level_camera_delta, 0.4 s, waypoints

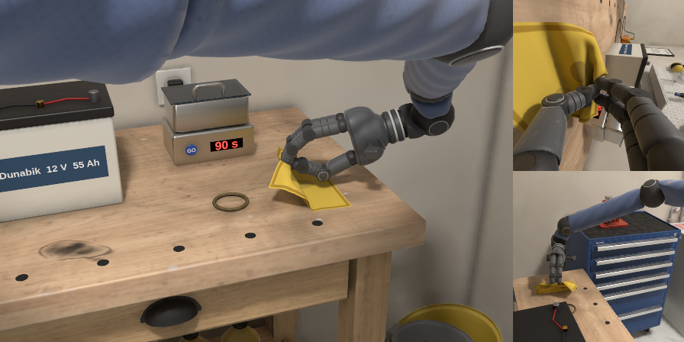R 56 480 1067, -95 30 1, -30 -95 0, 0, tips 0 -9 176, 15 3 178, -15 2 176. Camera 546, -1 43 90, 100 2 0

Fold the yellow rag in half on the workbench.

R502499501500501500500t500508497i500492496m500496498
